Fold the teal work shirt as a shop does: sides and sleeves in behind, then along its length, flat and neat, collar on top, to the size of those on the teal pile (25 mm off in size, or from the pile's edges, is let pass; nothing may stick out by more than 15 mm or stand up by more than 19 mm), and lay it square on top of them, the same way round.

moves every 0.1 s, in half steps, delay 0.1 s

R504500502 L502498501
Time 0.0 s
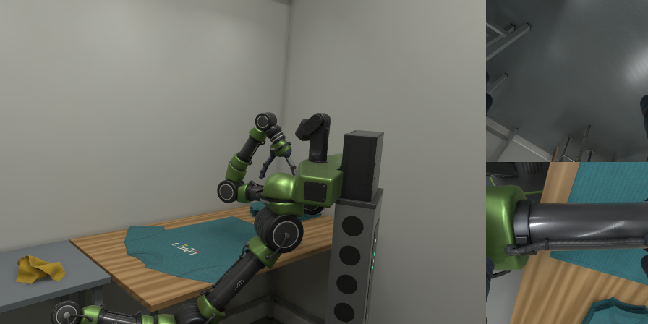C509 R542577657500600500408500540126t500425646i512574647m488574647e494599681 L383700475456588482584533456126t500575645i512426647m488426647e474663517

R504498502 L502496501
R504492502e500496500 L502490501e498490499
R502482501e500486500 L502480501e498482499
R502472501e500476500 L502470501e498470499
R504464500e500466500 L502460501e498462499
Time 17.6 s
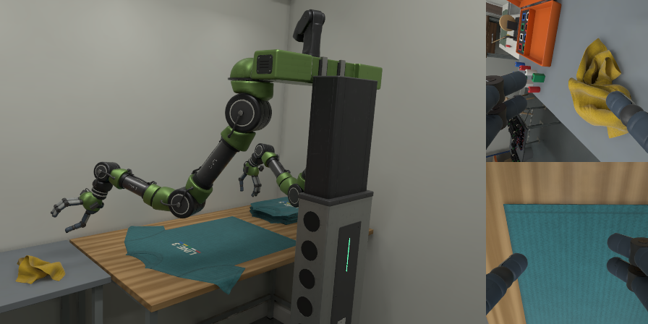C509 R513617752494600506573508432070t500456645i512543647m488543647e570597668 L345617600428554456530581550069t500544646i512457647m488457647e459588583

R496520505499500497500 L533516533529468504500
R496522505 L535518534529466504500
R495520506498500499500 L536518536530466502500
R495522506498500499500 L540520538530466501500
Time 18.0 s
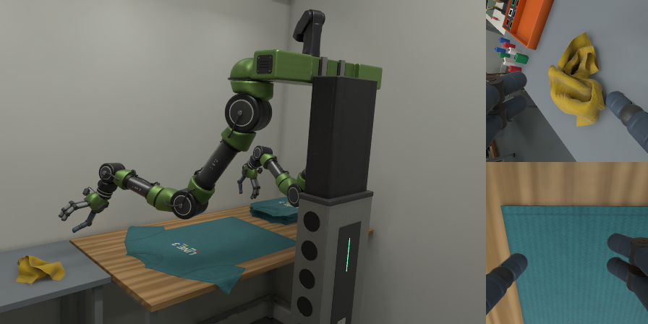C509 R512620753495600505573507432070t500456645i512543647m488543647e570597669 L350621605435559452518573566069t500544646i512457647m488457647e461589585

R496522505 L539520540530466501500
R496522505499500497500 L541522541531466499500
R496520505499500497500 L542522543531466499500
R496520505 L543522541532468497500
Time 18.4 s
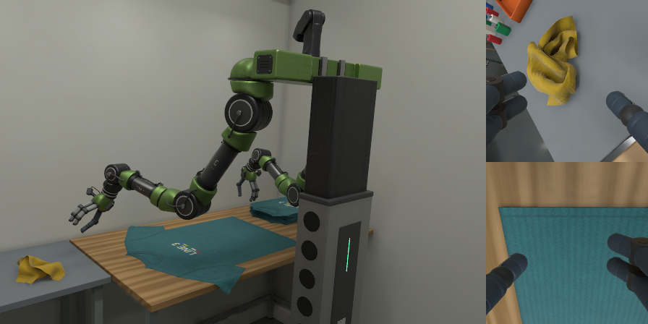C509 R511624754496600504573506432070t500456645i512543647m488543647e569597669 L357624612444567452505561579069t500544646i512457647m488457647e463590586

R496520505498500499500 L546522545532468497500
R496522505498500499500 L546522545533468495500
R495520506498500499500 L547522548531466494500
R495520506 L547522550532468493500
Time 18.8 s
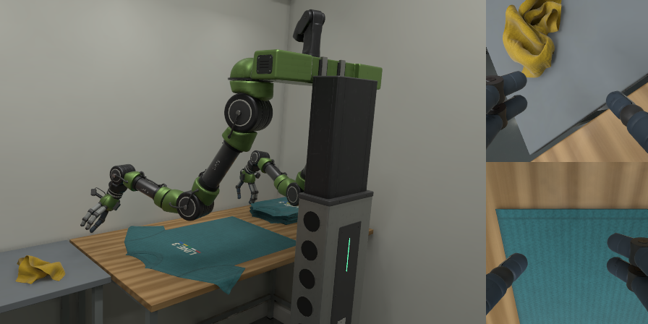C509 R510627755497600503573504432070t500456645i512543647m488543647e569596670 L364628619454577455491546588069t500544646i512457647m488457647e465591587

R495520506499500497500 L548522553532468493500
R496522505 L550522554533468491500
R496520505499500497500 L550520554534468489500
R496520505498500499500 L551520556534468489500
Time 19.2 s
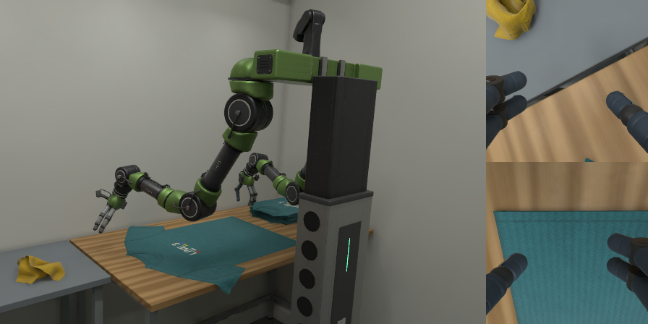C509 R509631756498600502573503432070t500456645i512543647m488543647e568596671 L371632627465586462477532592069t500544646i512457647m488457647e468592588

R496520505498500499500 L551518556533468486500
R497518503498500499500 L552516559533468486500
R497516503 L554514560533468484500
R497514503498500499500 L556514561533468484500
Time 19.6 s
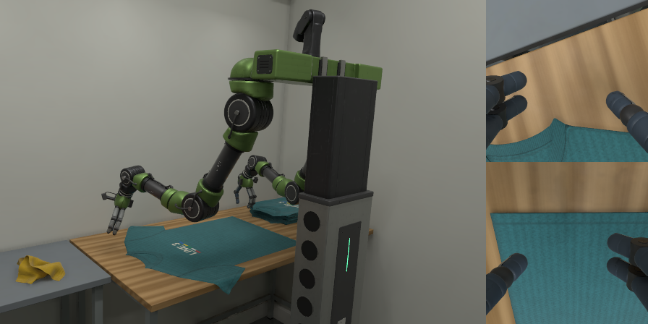C509 R508634756499600501573502432070t500456645i512543647m488543647e567595672 L379635637478594473463518591069t500544646i512457647m488457647e470593588

R498514504 L554512560532470484500
R498512504 L552510559530472483500
R498510504 L547508556529474485500
R499510502499500497500 L543504550526476486500
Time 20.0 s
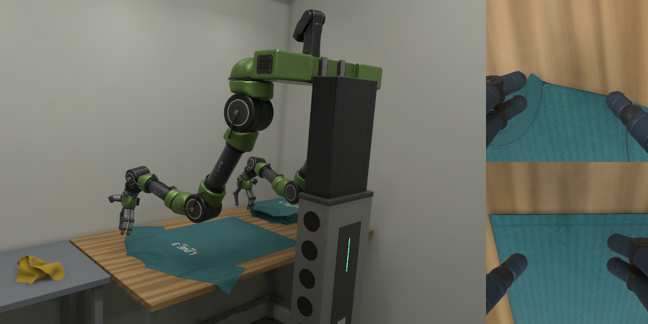C509 R508636757499600500573501432070t500456645i512543647m488543647e567595673 L388637646489598486450507586069t500544646i512457647m488457647e472594589

R499508502 L539502544524480487500
R497506501 L534500537518484489500
R500506500 L528500530516486490500
R500504500 L521500523512490492500
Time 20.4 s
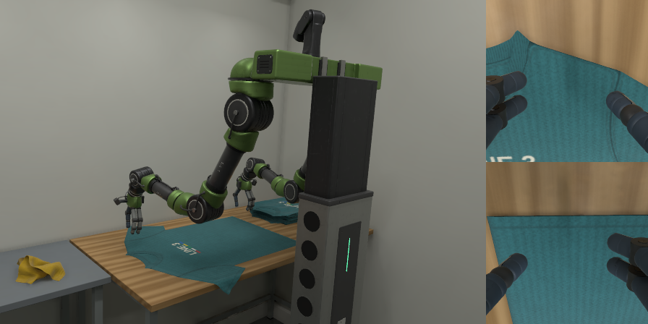C509 R507637758500600500573500432070t500456645i512543647m488543647e566594673 L393638653497600496442502582069t500544646i512457647m488457647e474594589

R500504500 L515500516510492493500
hold
R501500498
hold
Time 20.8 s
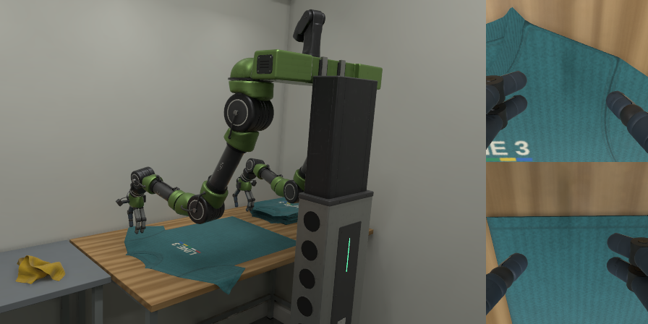C509 R507638758500600500573500432070t500456645i512543647m488543647e566594673 L395638655500600500439500580069t500544646i512457647m488457647e474594589

L503498499
L503498499
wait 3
R501498498
L503498497
hold
hold
R501498498
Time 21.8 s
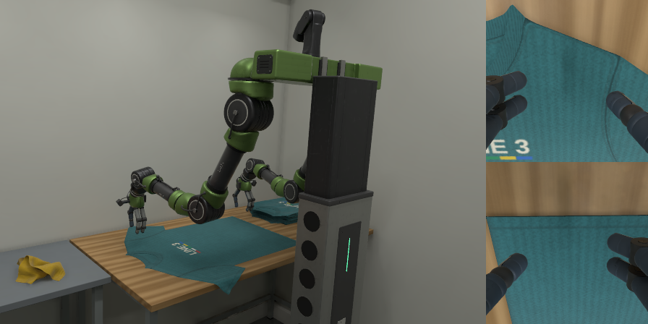C509 R507638758500600500573500432070t500456645i512543647m488543647e566594673 L396638655500600500439500580069t500544646i512457647m488457647e474594589

L501498498
hold
R501498498
R501500498
R501502498 L501502498
R501508498 L501508498
R501514498 L501514498
R501520498 L501522498
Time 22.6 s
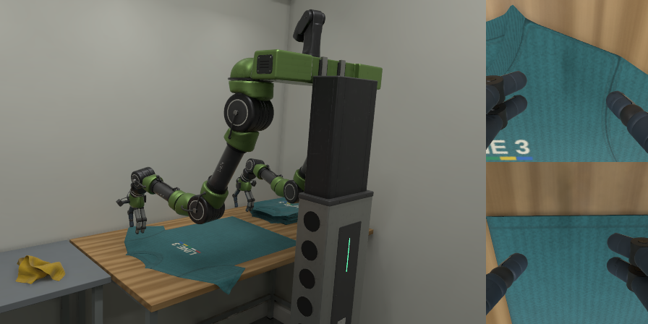C509 R507639758500600500573500432070t500456645i512543647m488543647e566594673 L395638655500600500439500580069t500544646i512457647m488457647e474594589

R501526498 L498528499
R498532499 L498534499
R498538499498500499500 L498536499
R498540499 L498540499
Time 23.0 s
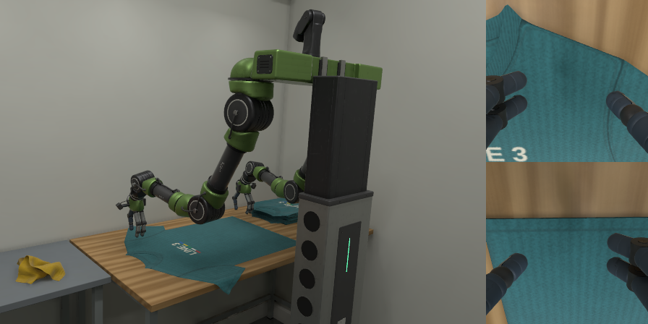C509 R507643758500600500573500432070t500456645i512543647m488543647e566595673 L395643655500600500439500580069t500544646i512457647m488457647e474594589

R500540500 L498540499498500499500
R501540498 L499540497
R501538498 L499538497
R501536498 L499534497
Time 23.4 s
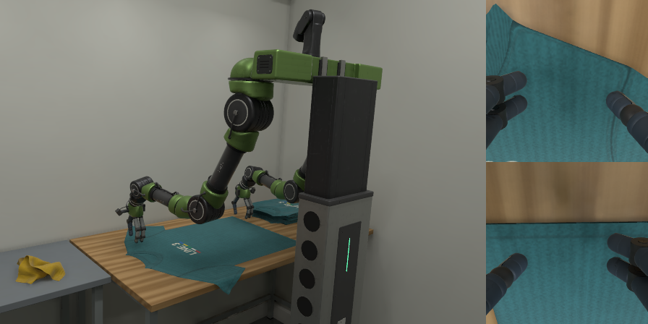C509 R506650758501600499573499432070t500456645i512543647m488543647e566594673 L395650655501600499439501580069t500544646i512457647m488457647e474594589

R499530497 L498530499
R498524499 L498524499
R500516500 L500518500
R500510500 L501510498
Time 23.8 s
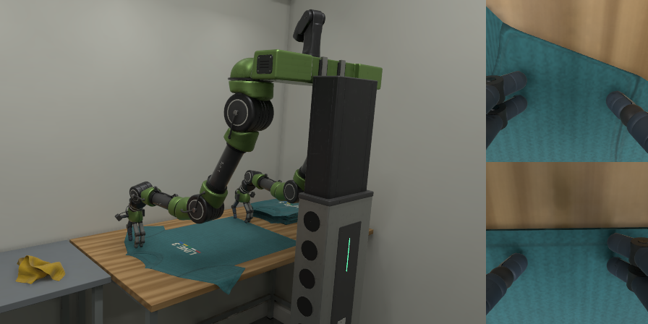C509 R506654758501600499573499432070t500456645i512543647m488543647e566594673 L394654655501600499439501580069t500544646i512457647m488457647e473594589

L501504498
hold
L501500498
hold
hold
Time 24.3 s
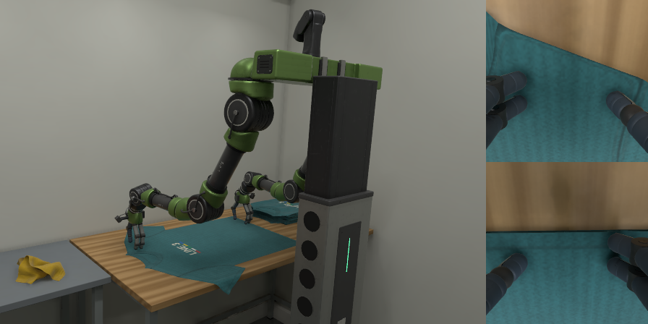C509 R506655758501600499573499432070t500456645i512543647m488543647e565594673 L394655655501600499439501580069t500544646i512457647m488457647e473594589

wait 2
R503502499 L501500498
R501504498 L501502498
Ri500499500 L501504498t500501500
R501506498
Lm500499500
L501504498
Li500499500
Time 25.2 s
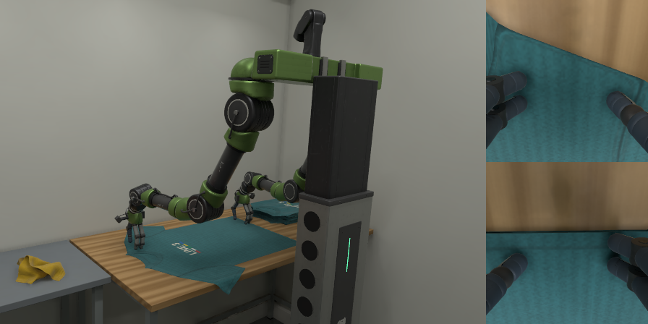C509 R506655758501600499573499432070t500456645i512543646m488543647e565594674 L394655655501600499439501579070t500544645i512457646m488457646e473594589

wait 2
Rt500505500i500495500m500495500 Lt500495500i500505500m500505500
hold
Rt500505500 Lt500495500i500505500m500505500
Rt500505500i500495500m500495500 Lt500495500i500505500m500505500
Rt500505500i500495500m500495500 Lt500495500i500505500m500505500
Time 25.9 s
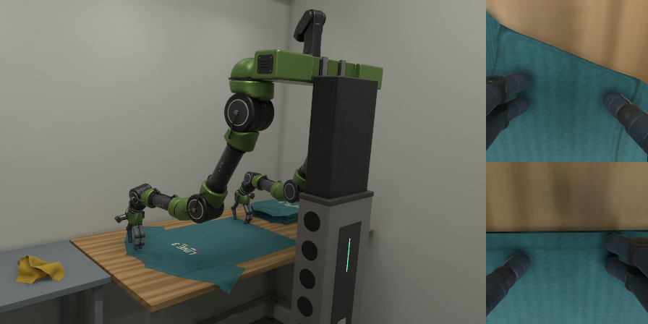C509 R506655758501600499573499432064t500459645i512541646m488540647e565594674 L394655655501600499439501579063t500540645i512460646m488460646e473594589

Rt500505500i500495500m500495500 Lt500495500i500505500m500505500
Rt500505500i500495500m500495500 Lt500495500i500505500m500505500
Rt500505500i500495500m500495500 Lt500495500i500505500m500505500
Rt500505500i500495500m500495500 Lt500495500i500505500m500505500
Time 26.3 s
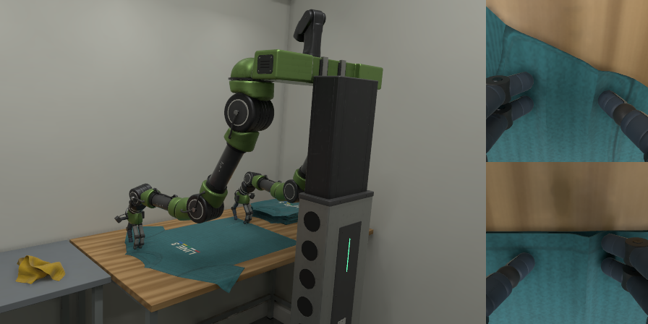C509 R506655758501600499573499432056t500464645i512537646m488537646e565594674 L394655655501600499439501580054t500535645i512464646m488464646e473594589

Rt500505500i500495500m500495500 Lt500495500i500505500m500505500
Rt500505500i500495500m500495500 Lt500495500i500505500m500505500
Rt500505500i500495500m500495500 Lt500495500
Rm500495500 Lt500495500i500505500m500505500
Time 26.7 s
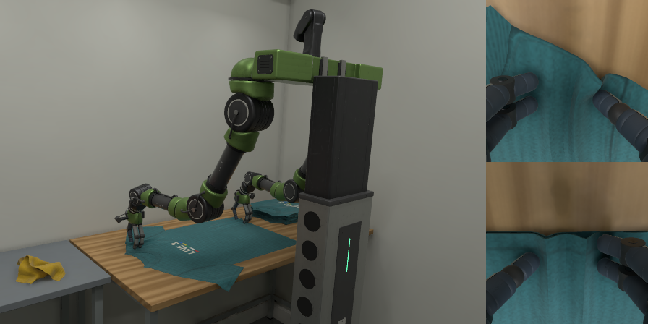C509 R506655758501600499573499432048t500468645i512533646m488533647e565594674 L394655655501600499439501580045t500530646i512468646m488468646e473594589

Rt500504500i500495500m500495500 Lt500495500
Rt500504500m500495500 Lt500495500i500505500m500504500
Rt500504500i500496500m500495500 Lt500495500i500505500m500504500
Rt500504500i500496500m500495500 Lt500495500m500504500
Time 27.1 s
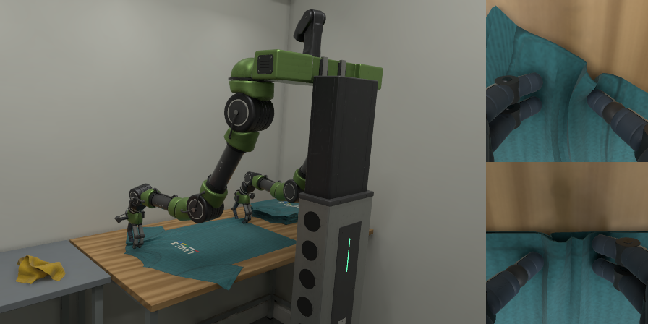C509 R506655758501600499574499432040t500472645i512529646m488529647e565594674 L394655655501600499439501580036t500525646i512472646m488471646e473594589

Rt500504500i500496500m500495500 Lt500495500i500505500m500504500
Rt500504500i500496500m500495500 Lt500495500m500504500
Rt500504500i500496500m500495500 Lt500495500i500504500m500504500
Rt500504500i500496500m500495500 Lt500495500i500504500m500504500
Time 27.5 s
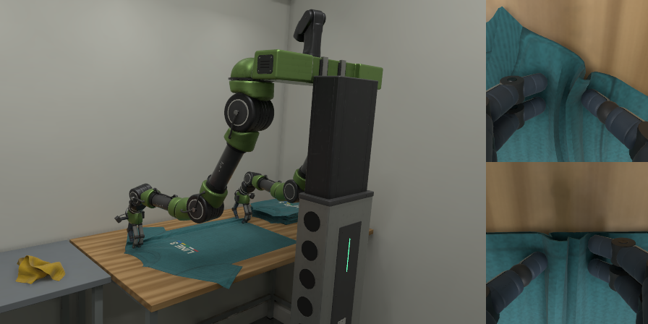C509 R506655758501600499574499432032t500475645i512525646m488524647e565594674 L394655655500600499439501580027t500520646i512475646m488475646e473594589

Rt500504500i500496500m500495500 Lt500495500i500504500m500504500
Rt500504500i500496500m500495500 Lt500495500i500504500m500504500
Rt500504500i500496500m500495500 Lt500495500i500504500m500504500
Rt500504500i500496500m500495500 Lt500495500i500504500m500504500
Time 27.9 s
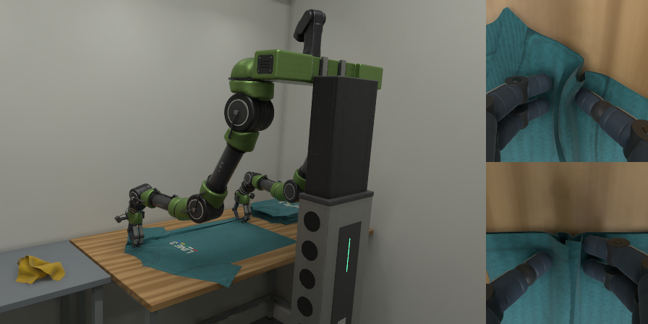C509 R506655758501600499574499432024t500479645i512521646m488520646e565594674 L394655655500600499439501580018t500515646i512479646m488479646e473594589

Rt500504500m500495500 Lt500495500i500504500m500504500
Rt500504500i500496500m500495500 Lt500495500i500504500m500504500
Rt500504501m500495500 Lt500495500i500504501m500504501
Ri500497501m500495500 Lt500494499i500504500m500504500
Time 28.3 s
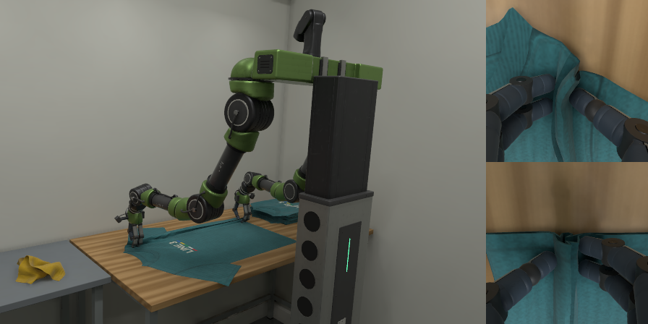C509 R506655758501600499574499432016t500483645i512517646m488516646e565594674 L394655655500600499439501580010t500509646i512482646m488482646e473594589

Rt500504500i500497500m500495500 Lt500494500i500505500m500505500
R503506497499500497500t500505500i500496501m500495500 Lt500494500i500506500m500505500
Rt500506500i500495500m500494500 Lm500505500
Rt500501500i500495500m500494500 Lt500499499i500506500m500506500
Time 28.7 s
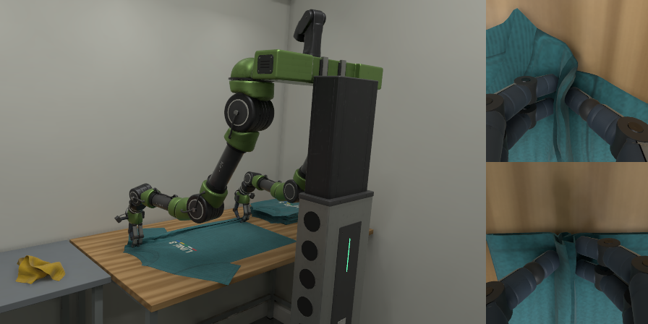C509 R506655758501600499574499432010t500486646i512515647m488512647e565594674 L394655655500600499439501580004t500506647i512485647m488484647e473594589

Ri500494500m500493500 Li500502499m500507499
Rt500499499i500494500m500493499 Lt500485493i500511496m500511496
Ri500494500m500498499 Lt500473485i500519491m500519491
Ri500493500 Lt500465476i500526486m500525486
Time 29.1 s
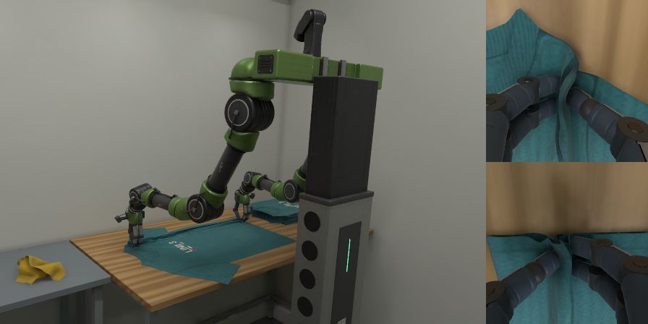C509 R506655757501600499574498432006t500486645i512509647m488508647e565594674 L394655655501600499439501580001t500505646i512487647m488487647e473594589

Ri500493499
Ri500498499m500498499 Lt500467477i500526487m500525487
Rt500512495i500490495m500489495
Rt500523488i500482490m500480490
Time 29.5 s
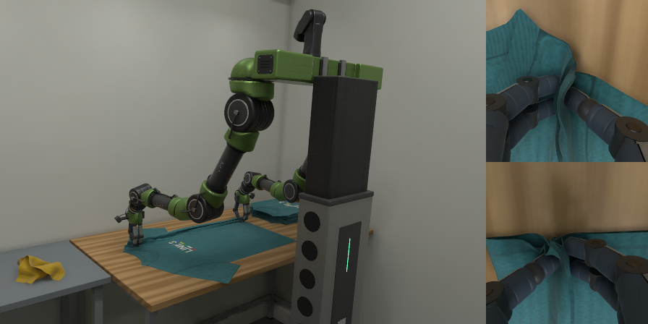C509 R506655758502600499573498432003t500487645i512506646m488507646e565594674 L394655655500600499439501580001t500505646i512486647m488486646e473594589

Rt500530482i500477486m500475486
Rm500477488
Rt500528483m500478488
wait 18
R503502497 L503502497
R503498497 L504498495
R507492494 L507494494
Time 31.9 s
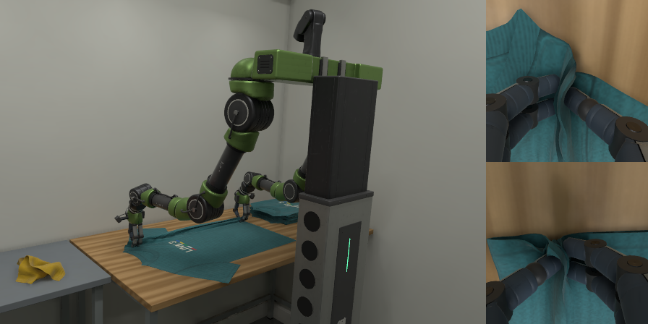C509 R506656758502600499574498432000t500488644i512505646m488505645e565594674 L394655655500600499439501580001t500505646i512486647m488486646e473594589

R509486491 L509486491
R512478488 L512478488
R515470487501500503500 L514470484
R516466485 L515466482
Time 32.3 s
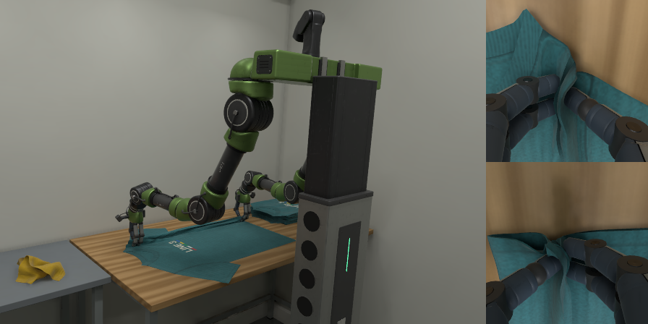C509 R508653756501600499574498432000t500488644i512505646m488504645e567595672 L396653654501600499439501580001t500505646i512486647m488486646e475595588

R516462485 L515462482
R516462485 L515462482
R516462483 L515462482
R516462483 L515462482
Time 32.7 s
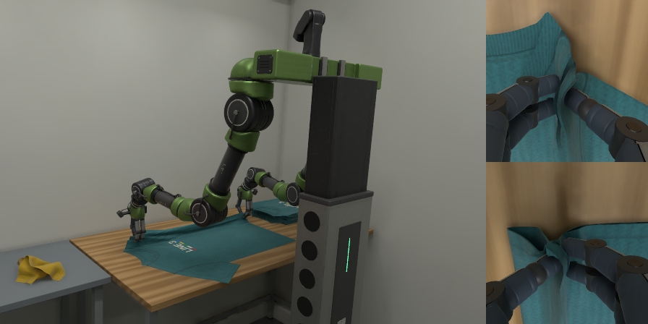C509 R510648754501600499574499432000t500488644i512505646m488504645e569597669 L398647651500600499439501580001t500505646i512486647m488486646e477596586

R516462483 L515462482502500501500
R518462484 L515462482
R518462484 L515464481
R516462483502500501500 L515464482
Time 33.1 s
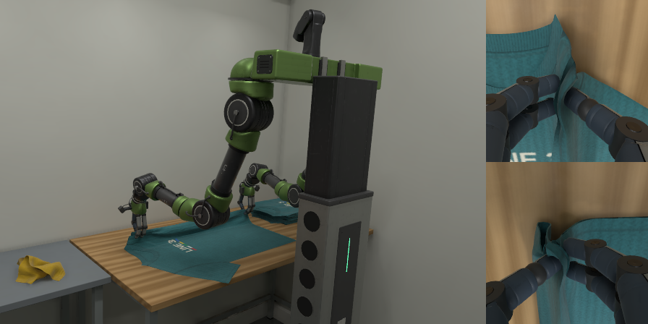C509 R512642752500600499574499432000t500488644i512505646m488504645e570598667 L400642649500600500439500579001t500505646i512486647m488486646e480598584

R516464483 L515464482
R513470486 L513468486
R512474488 L513474486
R509480491 L509480491
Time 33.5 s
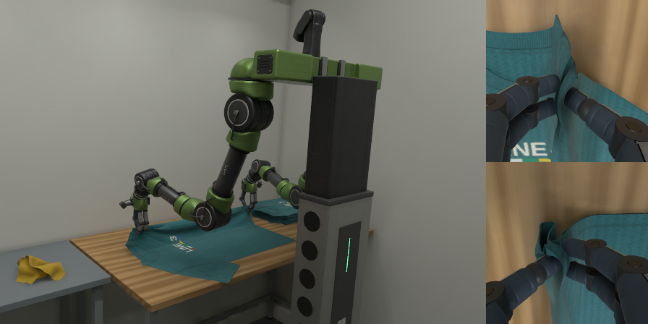C509 R514637749500600500574500432000t500488644i512505646m488504645e572598665 L402636646500600500439500580001t500505646i512486647m488486646e481598582

R508484493 L506484492
hold
hold
hold
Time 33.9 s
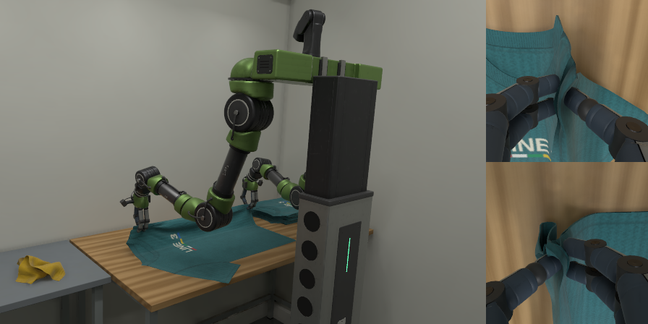C509 R515635749500600500574500432000t500488644i512505646m488504645e572599665 L402635645500600500439500580001t500505646i512487647m488486646e481598582

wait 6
R503496497 L503496497
R504492495 L504494495
R508488493 L508490493
R511486490 L511486490
R515482487 L514482484
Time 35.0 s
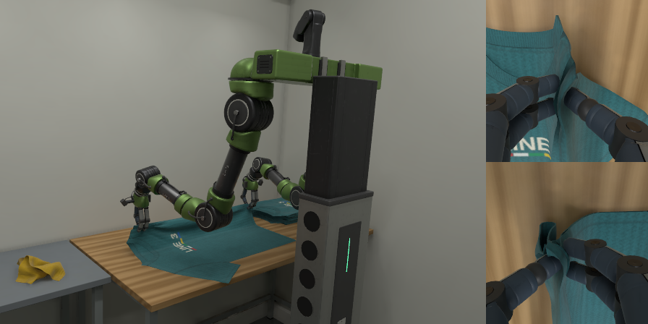C509 R515634748500600500574500432000t500488644i512505646m488504645e572599664 L403634645500600500439500580001t500505646i512486647m488486646e482599582

R516478483 L517478481
R520474480 L519472478502500501500
R522470477 L522470477
R525466474501500503500 L523464473
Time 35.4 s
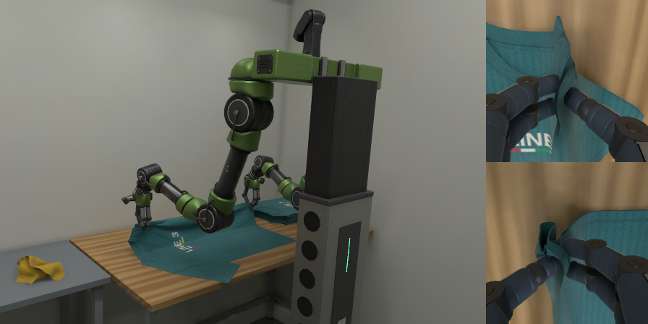C509 R518631746500600500574500432000t500488644i512505646m488504645e574600662 L405631642500600500439500580001t500505646i512487647m488486646e484600580

R528462471 L527462470
R529460469 L527460469
R529458469 L527460469
R529460469 L527460469
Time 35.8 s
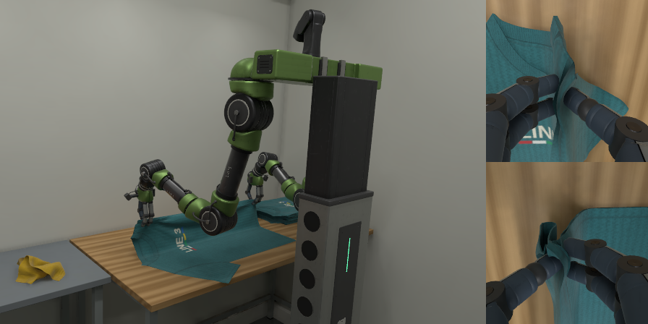C509 R522625742499600501574501432000t500488644i512505646m488504645e576601659 L409625638500600501439499579001t500505646i512487647m488486646e487601578

R529460469 L527460469502500501500
R529460469 L529458469
R529458469502500501500 L529458469
R529460469 L530458468
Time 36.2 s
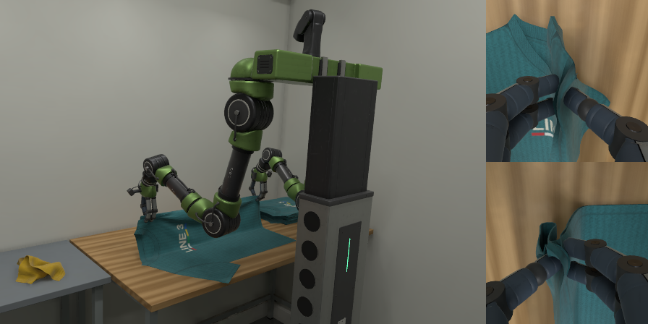C509 R526619737499600501574501432000t500488644i512505646m488504645e578602656 L413619634499600502439498579001t500505646i512487647m488486646e489601575

R529460469 L530460468
R529458469 L528458467
R530458468 L527458469
R529458469 L527460469500500500500
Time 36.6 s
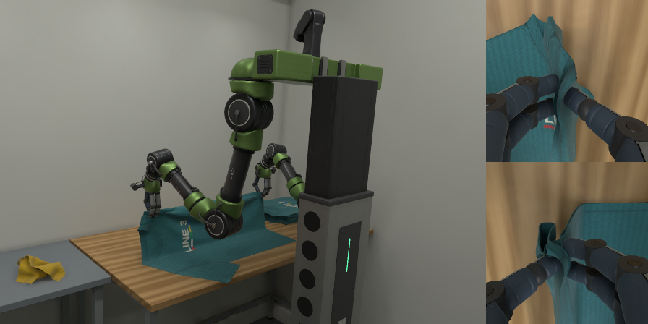C509 R531612732499600502574502432000t500488644i512505646m488504645e580602654 L418612628499600502439498579001t500505646i512487647m488486646e491602574

R529460469 L529460469501500503500
R529460469 L530460468
R529460469502500501500 L528460467
R528462471 L527462470
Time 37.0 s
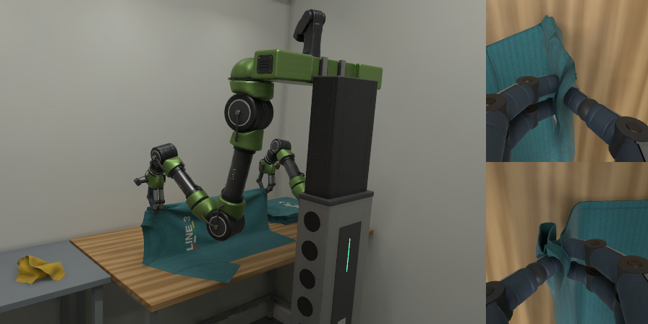C509 R534607728498600502574502432000t500488644i512505646m488504645e581602653 L422607624498600502439497579001t500505646i512487647m488486646e493602572

R528464473 L524464471
R524468476 L522468475
R521472479 L519472478
R517476481499500502500 L517476481
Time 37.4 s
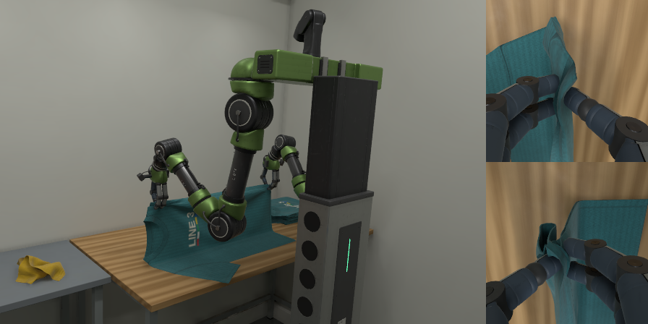C509 R538602724498600503574503432000t500488644i512505646m488504645e581603652 L425602620498600502439497579001t500505646i512487647m488486646e494603571

R516480485 L514480484
R512484488 L512484488
R509488491 L509488491
R507492494 L505492494
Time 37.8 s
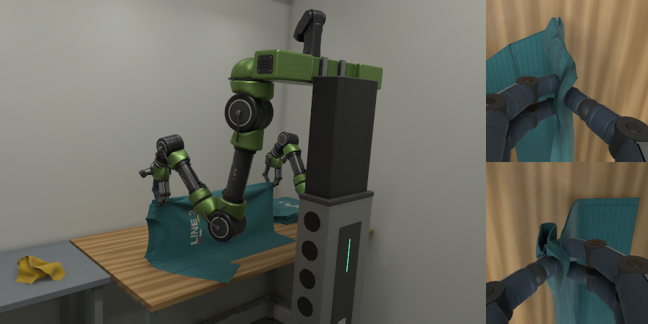C509 R540599721497600502574503432000t500488644i512505646m488504645e582603652 L427599618498600502439497579001t500505646i512487647m488486646e494603571

hold
L502496496
L502498496502500501500
hold
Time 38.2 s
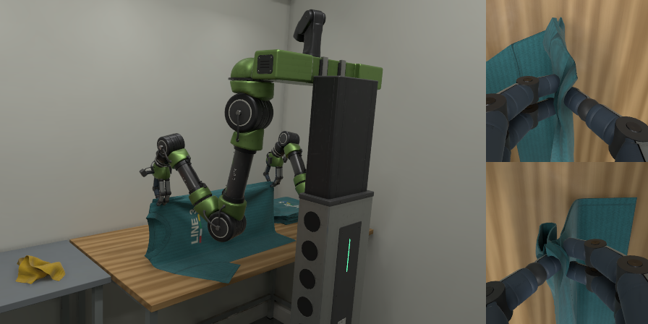C509 R541598721497600502574503432000t500488644i512505646m488504645e582603652 L427598618498600502439497579001t500505646i512487647m488486646e493602571

hold
hold
hold
hold
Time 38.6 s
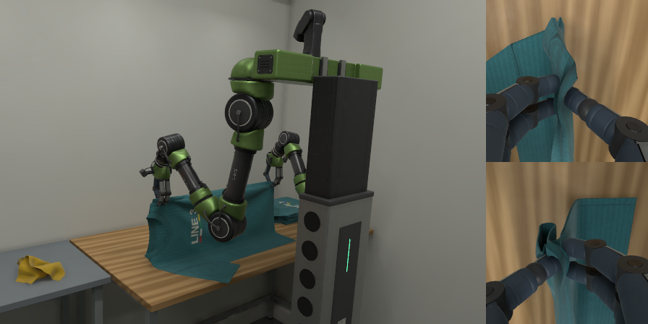C509 R541598721497600502574503432000t500488644i512505646m488504645e582603652 L428598617498600503439496579001t500505646i512487647m488486646e494603571

hold
hold
R500500500 L500500500
R499502502 L499502502
R496504505 L496504505
